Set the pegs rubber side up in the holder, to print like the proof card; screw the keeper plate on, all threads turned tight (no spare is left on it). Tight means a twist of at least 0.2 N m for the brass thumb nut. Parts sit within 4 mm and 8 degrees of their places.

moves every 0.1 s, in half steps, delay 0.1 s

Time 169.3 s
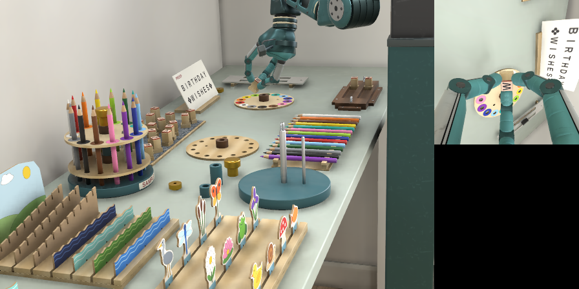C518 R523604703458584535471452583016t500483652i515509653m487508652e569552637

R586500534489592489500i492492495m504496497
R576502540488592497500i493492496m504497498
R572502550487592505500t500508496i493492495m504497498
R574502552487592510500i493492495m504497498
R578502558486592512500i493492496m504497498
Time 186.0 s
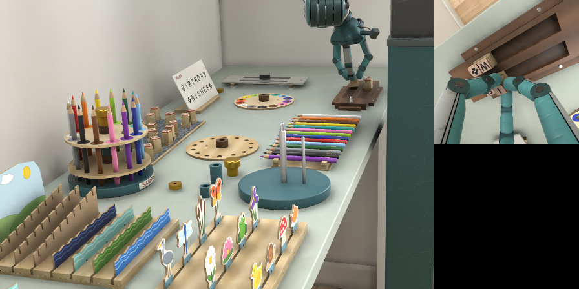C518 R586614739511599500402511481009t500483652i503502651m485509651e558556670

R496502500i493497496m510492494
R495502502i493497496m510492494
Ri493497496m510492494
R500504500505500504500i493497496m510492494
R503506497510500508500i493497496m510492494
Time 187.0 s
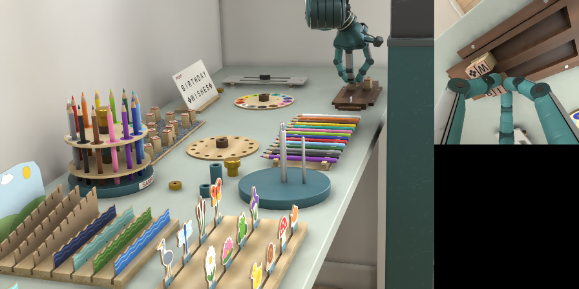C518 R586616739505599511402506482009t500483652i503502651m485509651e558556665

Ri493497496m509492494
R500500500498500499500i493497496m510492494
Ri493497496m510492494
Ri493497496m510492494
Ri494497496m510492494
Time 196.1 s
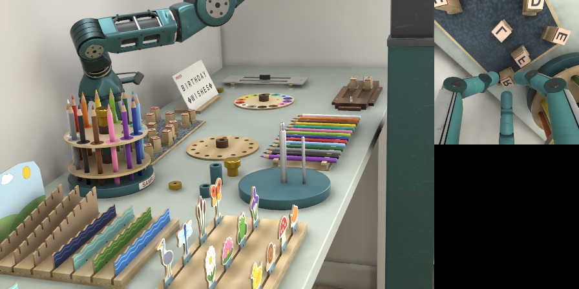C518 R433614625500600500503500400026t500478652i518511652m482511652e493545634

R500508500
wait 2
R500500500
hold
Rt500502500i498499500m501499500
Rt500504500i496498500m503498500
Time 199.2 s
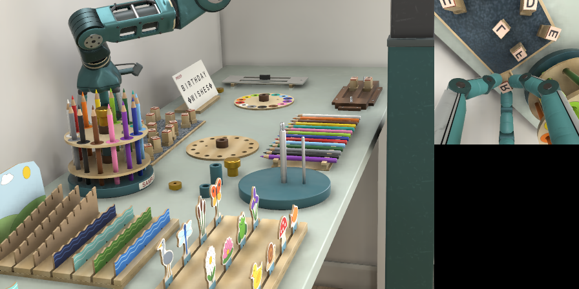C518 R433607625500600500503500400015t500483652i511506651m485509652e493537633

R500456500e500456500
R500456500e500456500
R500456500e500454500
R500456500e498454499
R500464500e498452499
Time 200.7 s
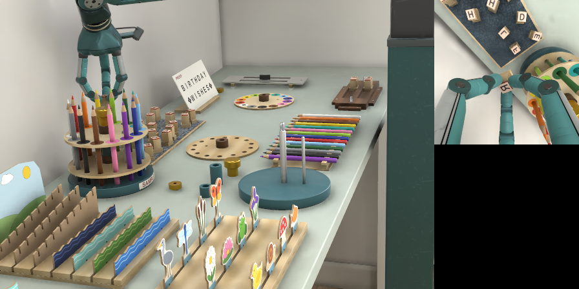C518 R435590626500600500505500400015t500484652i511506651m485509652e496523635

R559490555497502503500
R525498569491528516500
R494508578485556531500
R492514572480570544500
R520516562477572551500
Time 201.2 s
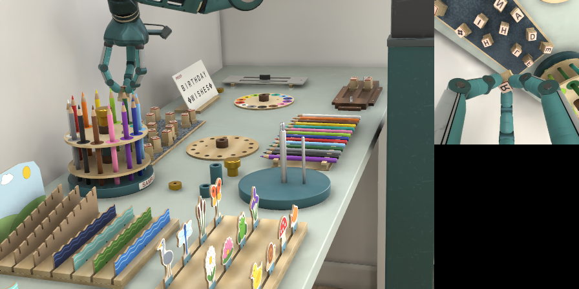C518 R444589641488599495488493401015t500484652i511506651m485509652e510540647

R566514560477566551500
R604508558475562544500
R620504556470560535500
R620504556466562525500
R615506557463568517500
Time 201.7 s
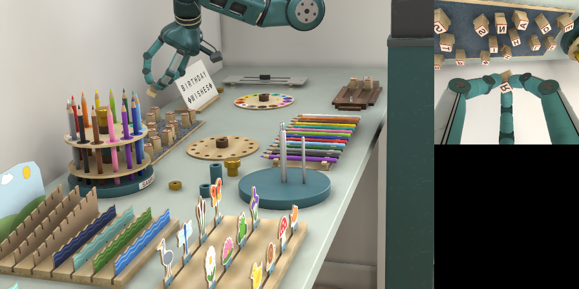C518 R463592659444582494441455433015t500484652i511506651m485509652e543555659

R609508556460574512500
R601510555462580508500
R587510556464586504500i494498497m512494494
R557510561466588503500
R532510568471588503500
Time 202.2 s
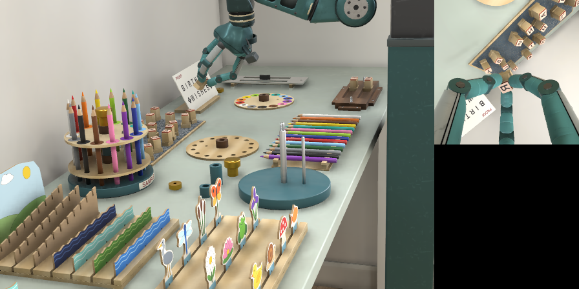C518 R487593672437577508422437495015t500484652i511506651m485509652e574554660

R526510572471590503500
R535510571469590502500
R548508568466588503500
R558508563467588506500
R570506555467588506500
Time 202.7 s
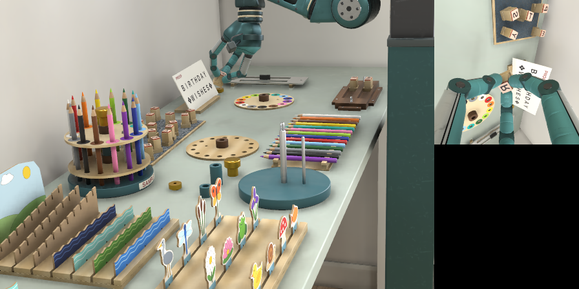C518 R499596692453582532457447573015t500484652i511506651m485509652e573554653

R578506546467588506500
R585504535470588505500
R595504527475590498500t500509496i494498498m512495494
R603506519483588484500i494498498m512495494
R605508518488586471500i494498497m512495494
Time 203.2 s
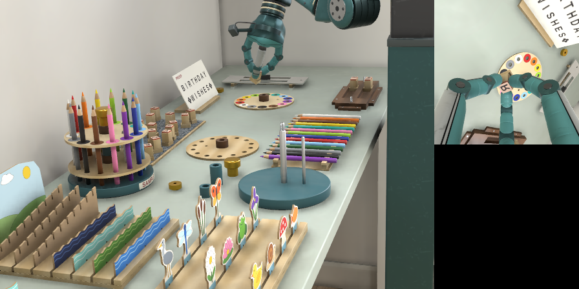C518 R522598702480591537528470591015t500484652i511506651m485509652e570553641

R596508525493586469500i494498497m512495494
R584510533497588477500i494498497m512495494
R571510543502592490500i494498497m512495494
R564508550507594499500i494498497m512495494
R563508552510594502500i494498497m512495494
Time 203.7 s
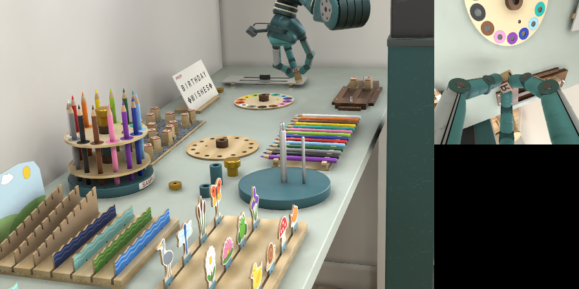C518 R546600710524593529581464546015t500484652i511506651m485509652e565553639

R566510554511592505500i494498497m512495494
R569510557512592507500i494498497m512495494
R570510560512592507500i494498497m512495494
R572510560513592510500i494498497m512495494
R573510559514592514500i494498497m512495494
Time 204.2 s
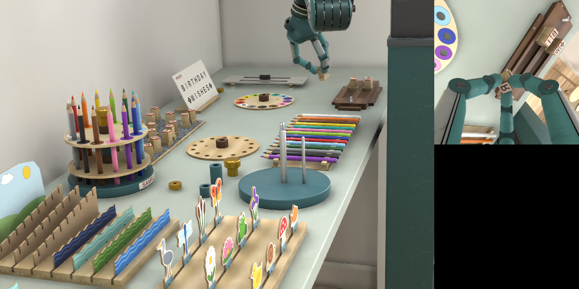C518 R564603724536593510589469467015t500484652i511506651m485509652e558555646

R575510553516592520500i494498497m512495494
R573508543515586521500i494498497m512495494
R562508524515576521500i494498497m512495494
R544506508510566522500i494498497m512495494
R526504494509552521500i494498498m512495494
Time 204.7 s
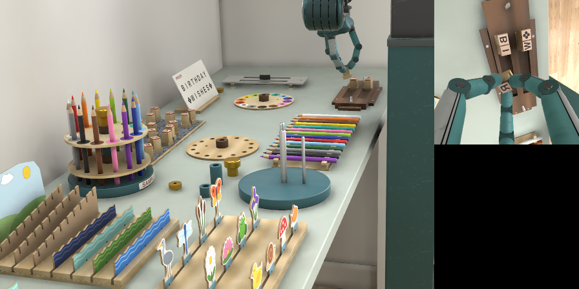C518 R582606734520598498544489411015t500484652i511506651m485509652e556556657

R514502488506540518500i494498498m512495494
R506502485504526512500i494498497m512495494
R504504491501514507500i494498497m512495494
R502518496501506503500i494498497m512495494
R500532500i494498497m512495494
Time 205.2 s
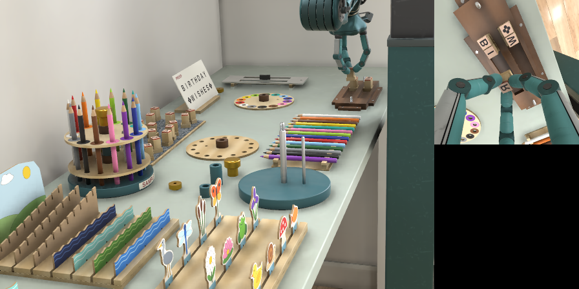C518 R584606732508600498519497402015t500484652i511506651m485509652e555556657

R498534499i494498497m513495494
R498524499i494498497m513495494
R500512500i494498497m513495494
Ri494498497m513495494
Ri494498497m513496494
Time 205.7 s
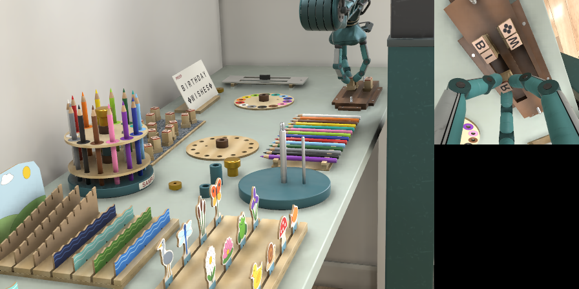C518 R584613732507600498518497402015t500484652i511506651m485509652e555556656

Ri494498497m513496494
R500500500499500502500i494498497m513496494
R502502505498496504500i494498498m513496494
R503504508500494506500i494498498m513496494
R503504508i494498497m513496494
R500506504i494498497m513496494
R498506504i494498497m513496494
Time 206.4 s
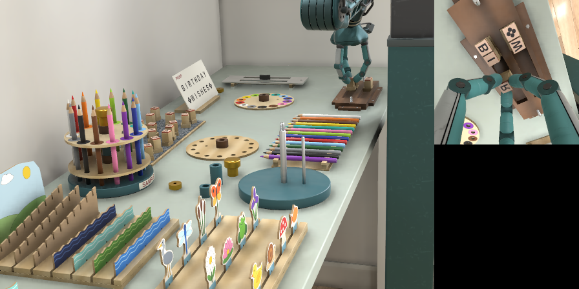C518 R584614733504600498521497402015t500484652i511506652m485509652e556556658

R496504500i494498497m513496494
R496502500i494498497m513496494
R496502500i494498497m513496494
R500504500502500505500i494498498m513496494
R503506499504500510500i494498498m513496494
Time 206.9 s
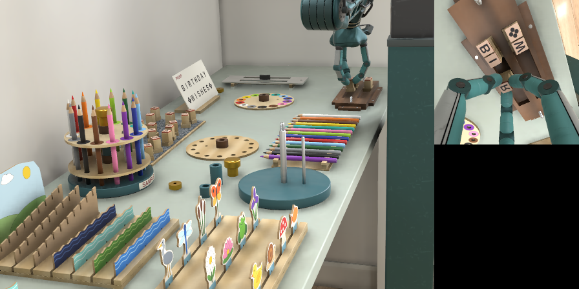C518 R584614734504600498521497402015t500484652i511506651m485509652e556556658

R507508499505500513500m513496494
R508508497504500512500i494498497m513496494
R507506499502500510500i494498497m513496494
R503504499i494498497m513496494
Ri494498497m513496494
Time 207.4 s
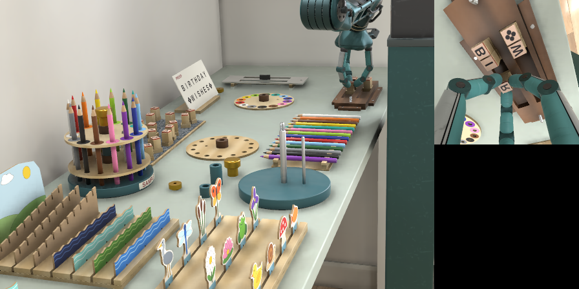C518 R585616733495600501521502402015t500484652i511506652m485509652e556556660

Ri494498497m513496494
Ri494498497m513496494
Rt500505498i497499499m507498497
Rt500499500i500500501m501500500
Ri501501500m499500500
Rt500498500i501501500m499501500
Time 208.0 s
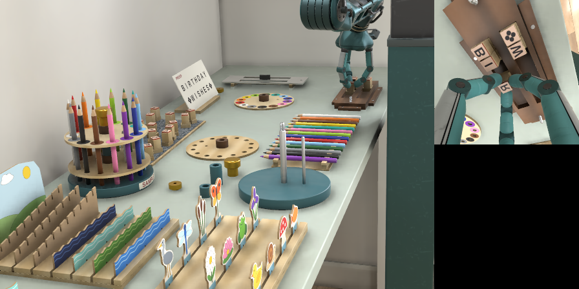C518 R585616733494600502521503402016t500483652i511507652m484509652e556556660

Ri502501499m498501499
Rt500498500
Rm499501500
Ri502501500
R500494500i504502501m500500501
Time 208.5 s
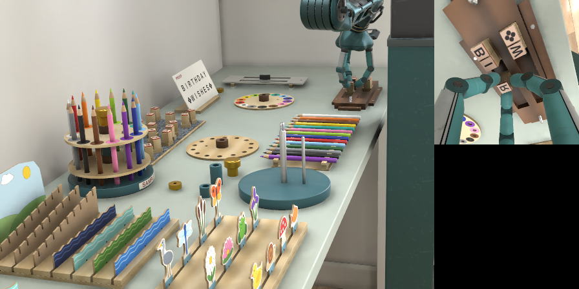C518 R585617733494600501521503402021t500480652i513508651m482510651e556556660

R500484500i504502501
R500474500
R500466500i502501500
R491470505500494500500t500499500
R479482513499482497500i501501500
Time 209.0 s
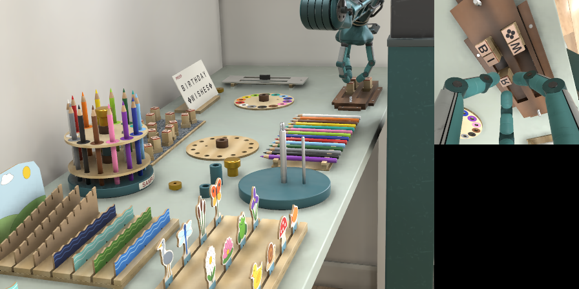C518 R585612733494600502521503402024t500480652i517510652m482510652e556556660

R456494512497468497500
R432498498493452497500
R411500474488440497500
R400498450486432496500
R391498433486424498500
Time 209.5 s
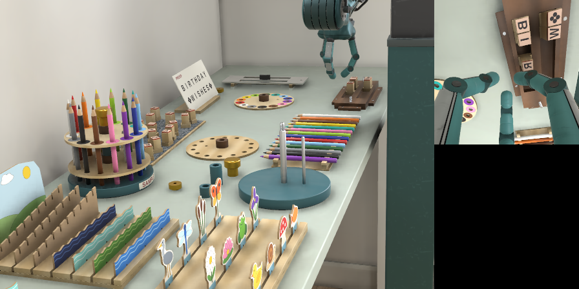C518 R572609733498600495552497414025t500479652i518510652m482510652e557556659

R391498429487420501500
R389498428489416506500
R388500430491412507500
R390500432492410510500
R391500433493408512500
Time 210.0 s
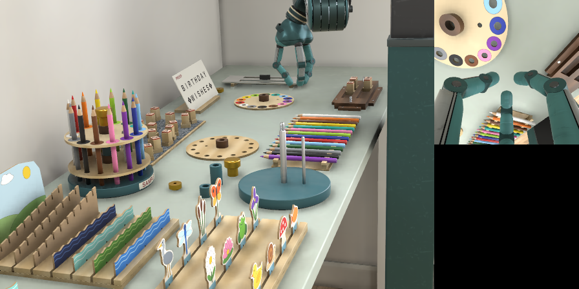C518 R543609715505599486595491472025t500479652i518510652m482510652e558555652

R391502435493406512500
R388502436493406512500
R387502438495406513500
R388502436496408516500
R385502437496414514500
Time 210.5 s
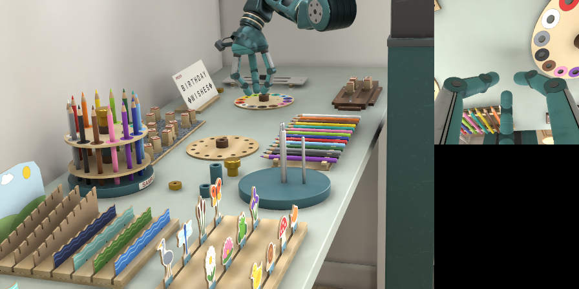C518 R515609698509599487585499553025t500479652i518510652m482510652e560556658

R383502438496420514500
R383504438497426512500
R385504439498432510500
R383504443498440506500
R378504449498450504500
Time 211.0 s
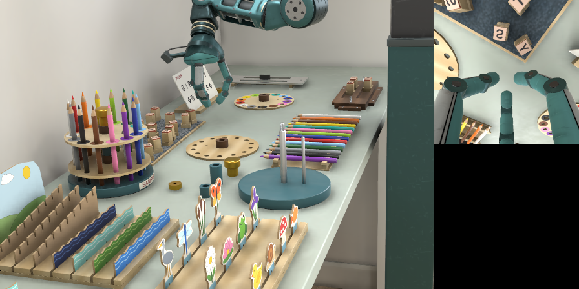C518 R486610681508599492529505595025t500479652i518510652m482510652e544555670

R382504451502458505500
R394504452506466511500
R418506448507470514500
R444504448505474513500
R470504453503476508500
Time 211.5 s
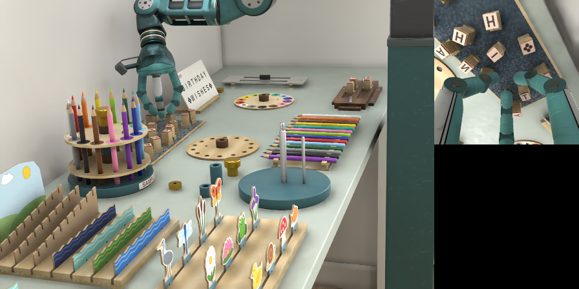C518 R458612668504600498492502600025t500479652i518510652m482510652e518546671

R489504463502482505500
R499502476499490502500
hold
R499500497
R500500500500500500500
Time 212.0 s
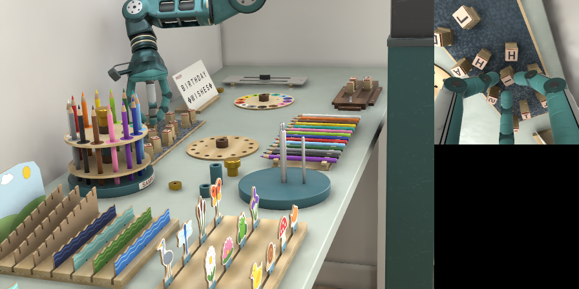C518 R454613660500600500479500598025t500479652i518510652m482510652e515544668

hold
R499504502t500499500i501501500m499501500
R498514504500498500500
R498518504
R499516502
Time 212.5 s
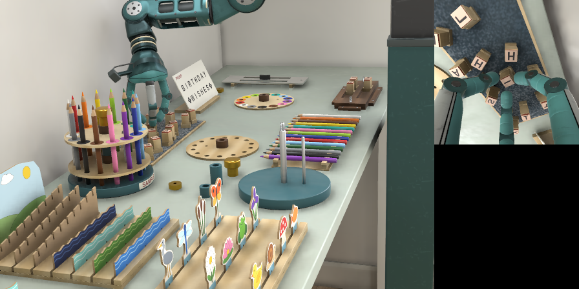C518 R454613660500600500479500598026t500478652i518511652m482511652e514544668

R499510502
hold
hold
hold
Rt500504500i496498500m504498500
hold
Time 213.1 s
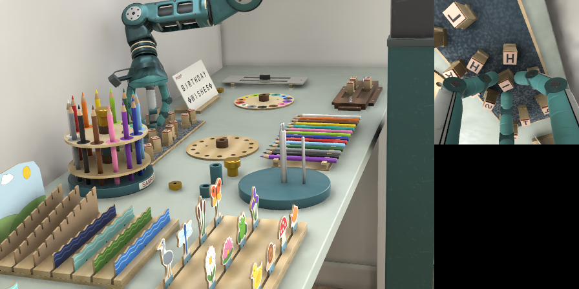C518 R454616661500600500478500598028t500478652i519511652m481511652e514543668

Rt500504500m504498500
Rt500504500i496498500m504498500
Rt500499500i496498500m500500499
Rt500499500i496498500m499500500
Ri496498500
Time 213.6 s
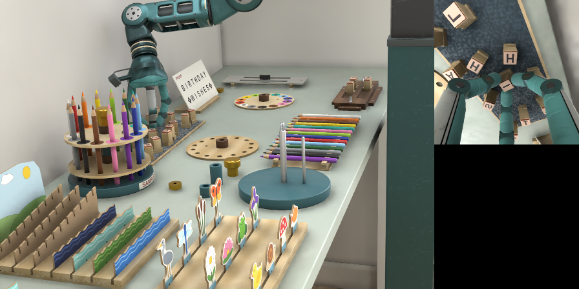C518 R454616661500600500478500598019t500482653i514508652m484509653e514543668

Ri496497500
Ri496497500
Ri495497500
Ri495497500
Ri495497500
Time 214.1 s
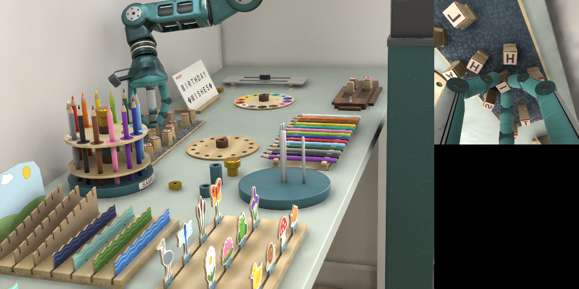C518 R454616661500600500478500598017t500480653i509505653m483510653e514543668

Rt500503499i497498498m504498498
Rt500506497i494497495m508495496
Rt500504499i497498497m506497498
Rt500504499m505497498
Rt500505498i496498497m506496497
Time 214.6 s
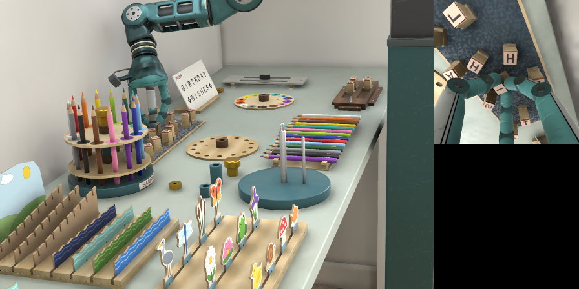C518 R454616661500600500478500598011t500482652i504503651m485509652e514543668

Rm507496497
Ri495497497
R500492500t500506498m508496497
R500478500m508496496
R501462498
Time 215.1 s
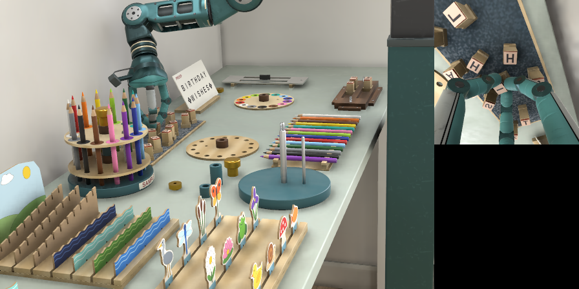C518 R454616661500600500478500598010t500482652i504502651m485509652e514544668

R503448499t500506497
R501454509500504500500m508496496
R502476527500510500500t500507497m509495496
R517494542497518497500t500507497i494497497
R541500552492526492500m510495495
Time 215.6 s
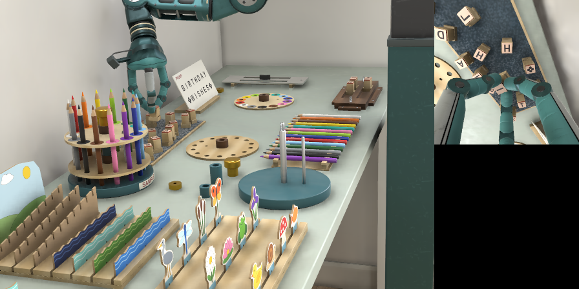C518 R454606662500600500480500598010t500483652i504502651m485509652e516545669

R566498560487532490500
R587496567483540489500t500508496i494496496
R604496563482546492500
R613498551486550498500
R617498542493550501500
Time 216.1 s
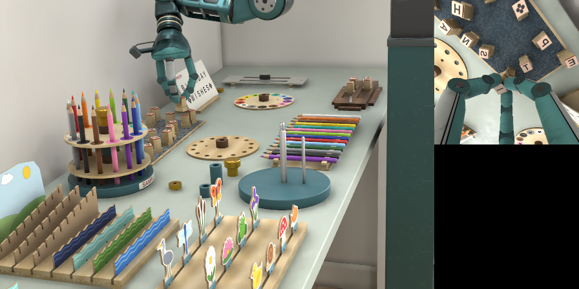C518 R472605678505599487513512598009t500483652i504502651m485509652e531551674

R619498537503548497500
R619498537508550490500
R617498542506558485500
R616500550501568483500
R616500555497576481500i495497497m511495495
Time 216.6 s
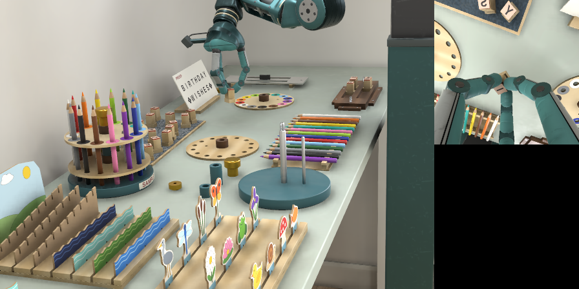C518 R503604688502599485557511582009t500483652i504502651m485509652e556556663

R613500556497580481500
R611502557501584481500
R609502556502588484500
R610502559502592484500
R612502560504592486500
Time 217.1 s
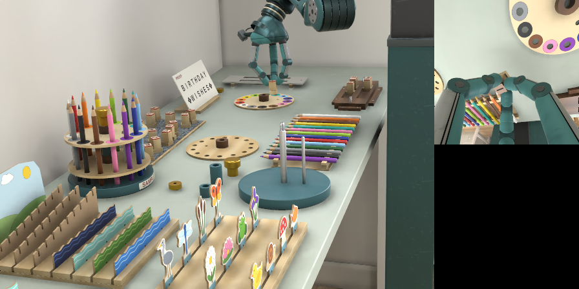C518 R532604702502598481597502522009t500483652i504502651m485508652e559555652

R614504560505590487500
R613506562505586489500
R611506566505582493500
R612504568508578497500
R612504568513576499500i496497497m511495494
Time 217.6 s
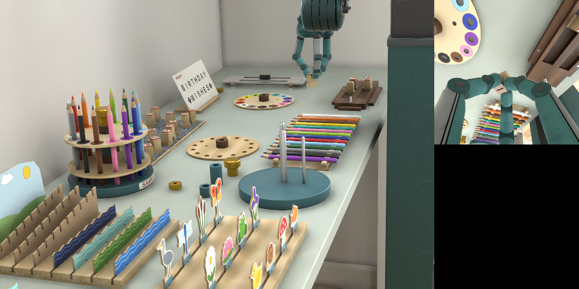C518 R560605717495599484584495446009t500483652i504502651m485508652e555556656

R609504561515570500500
R599504548515564500500
R585504529511554500500
R569504505508546501500
R551502491504534500500
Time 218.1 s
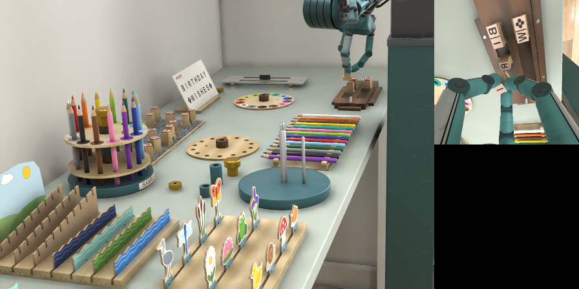C518 R586606730487599500538505408009t500483652i504502651m485508651e559556663

R531502487502524501500i496497498m511495495
R517508490500512500500m511495495
R506524496m511495495
R500532500m511495494
R499532502501500498500i496497497m511495494
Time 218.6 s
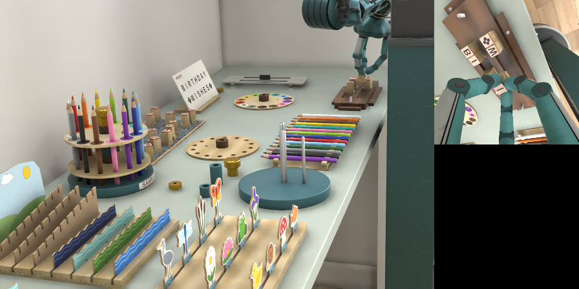C518 R594608728486599504519507402009t500483652i504502651m485508652e558556663

R500522500i496497497m512495494
Ri496497497m511495494
Rm511495494
Rm511495494
R500500500i496497498m511495495
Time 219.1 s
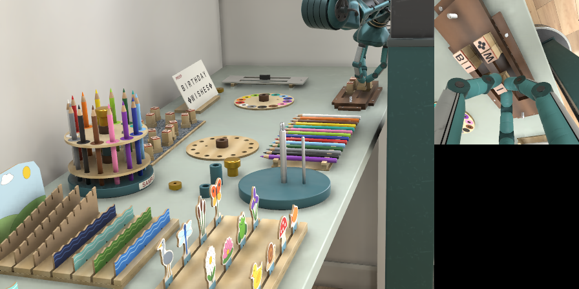C518 R594613728487599505519507402009t500483652i504502651m485508651e558556662

R503502499i496497498m511495495
R506502500501498503500t500509496i496497498m511496495
R511502500m512495494
R513504501500498504500i496497497m512495494
R513504501500498504500i496497497m512495494
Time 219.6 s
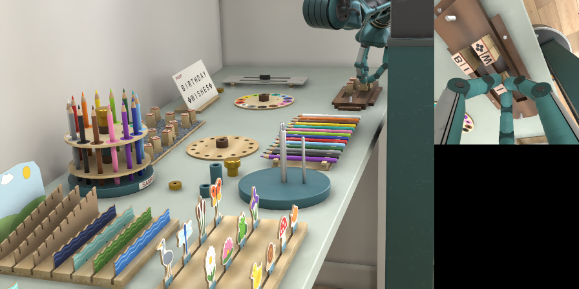C518 R595613728486599505520508402009t500483652i504502651m485508652e559556663

R507504503i496497497m512496494
R502506501m512496494
R502504501m512496494
R503502499m512496494
R505502498m512496494
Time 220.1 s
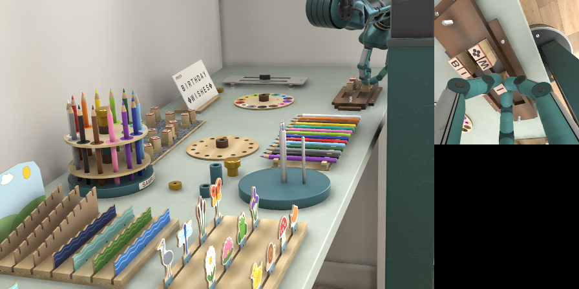C518 R597615729484599505521508403009t500483652i504502651m485508651e561556665

R505502498501500498500i496497498m512496495
R500504500499500493500i496497498m512496495
R495506502496500488500i496497497m512496494
R490508502495500487500i495497497m512496494
R490508502496500488500m512496494
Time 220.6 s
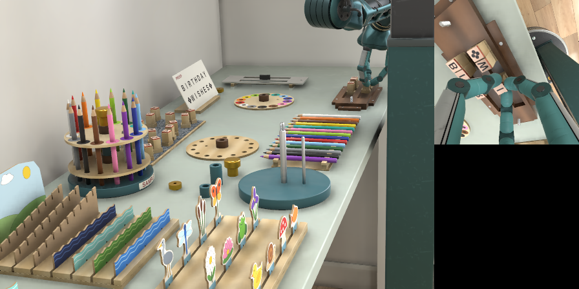C518 R597615729488599504521506402009t500483652i504502651m485508652e560556664

Rm512496494
R497500501499500497500m512496494
R500500500m512496494
Rm512496494
Rt500507497i496497498m510497496
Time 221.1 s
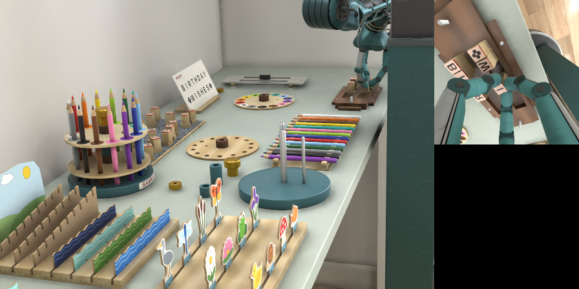C518 R596616729494600502521503402009t500483652i504502651m485508651e558556663

Rt500503499i499499499m504499499
Rt500499500i501500500m499500500
Rt500499500i501501500
Rt500498500i502501500m499501500
Rt500498500i502501500m498501500
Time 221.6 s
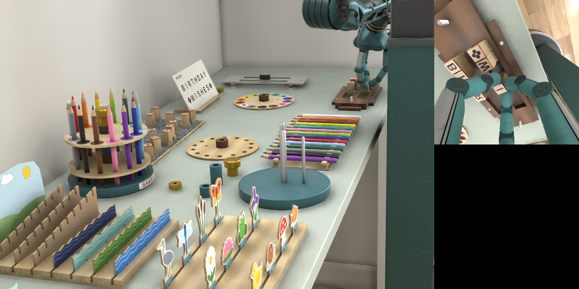C518 R596616729494600502521503402012t500481652i505503651m484509652e558556663

Rt500497500i503502500m497502500
hold
Rt500499500i505503501m499501500
Rt500501500i510506501m501500500
hold
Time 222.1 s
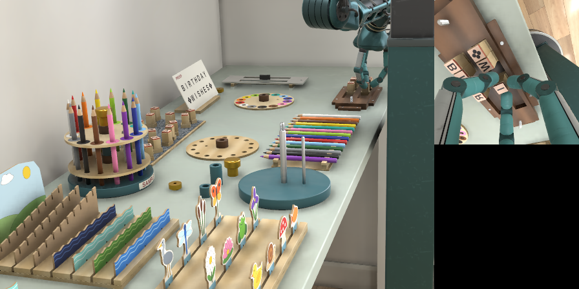C518 R596616729494600502521503402020t500478652i509505651m481511652e558556663

R500492500i507504501
R500480500
R500470500
R498466499
R487474495500492500500
